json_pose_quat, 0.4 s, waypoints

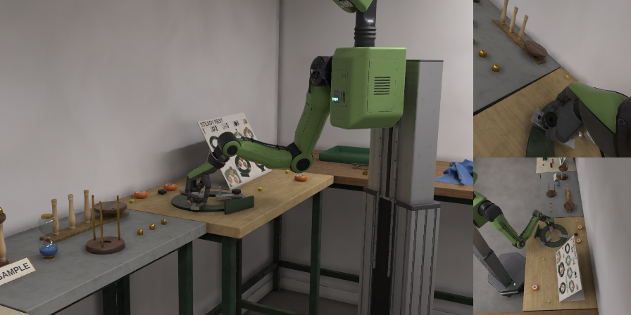R 479 -325 39, 0 0 -100, 82 -58 0, 15, tips 8 26 125, 20 68 125, 6 45 69, -10 42 61. Base. Camera 1032 1471 537, -35 -92 -18, -93 36 1
{"arm": {"position": [0.479, -0.325, 0.039], "rotation": [0.002, -0.887, -0.461, 0.000], "gripper": 0.015, "thumb": [0.008, 0.026, 0.125], "index": [0.020, 0.068, 0.125], "middle": [0.006, 0.045, 0.069], "ring": [-0.010, 0.042, 0.061]}, "base": [0.000, 0.000, 0.000]}

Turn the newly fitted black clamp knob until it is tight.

{"arm": {"position": [0.478, -0.324, 0.039], "rotation": [0.002, -0.888, -0.460, 0.000], "gripper": 0.020, "thumb": [0.014, 0.021, 0.125], "index": [0.015, 0.072, 0.125], "middle": [0.006, 0.045, 0.068]}}
